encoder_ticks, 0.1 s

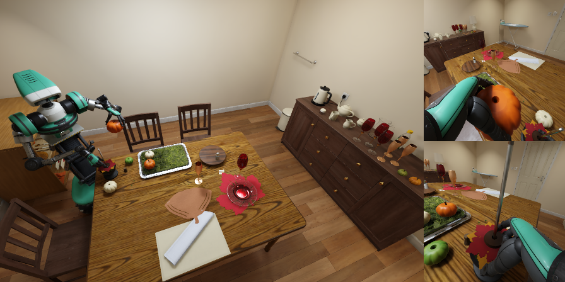R joints 30 23 -54 108 -8 -65 90, 513 23 129, 32 44 -84, 93 -32 19, 61, tips 15 -5 124, 16 96 126, 6 45 63, -10 43 56, -22 42 51. L joints 54 43 -16 119 46 -102 75, 520 217 431, 27 -46 -84, -86 -51 1, 96, tips 15 19 119, 21 -108 123, 4 -108 125, -13 -105 122, -27 -100 105. Torso joints 295. Base. Camera 1799 -390 1414, -38 63 -68, 83 55 5
2387,2305,1432,3279,1957,1306,3076,61,15,-5,124,16,96,126,6,45,63,-10,43,56,-22,42,51,2668,2534,1871,3403,2576,886,2906,96,15,19,119,21,-108,123,4,-108,125,-13,-105,122,-27,-100,105,295,0,0,2048

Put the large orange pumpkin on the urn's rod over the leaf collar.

2383,2306,1431,3277,1953,1310,3077,60,15,-6,124,16,97,126,6,45,63,-10,43,56,-22,42,51,2669,2534,1871,3403,2576,885,2906,96,14,10,121,20,-102,125,5,-101,126,-12,-100,123,-28,-101,104,295,0,0,2048
